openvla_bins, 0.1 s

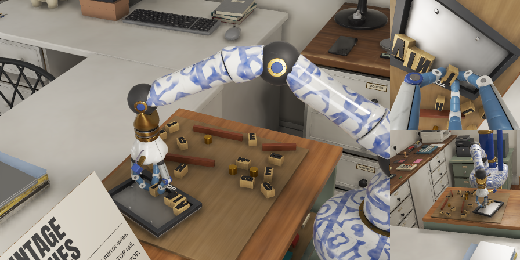R -106 139 1541, 6 84 54, -71 -35 61, 19, tips 0 -27 146, 10 7 146, -11 7 147. Base. Camera 988, -5 -84 -54

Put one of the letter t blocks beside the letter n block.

128 129 129 128 128 128 7 128 128 128 128 128 128 128 128 128 128 128 128
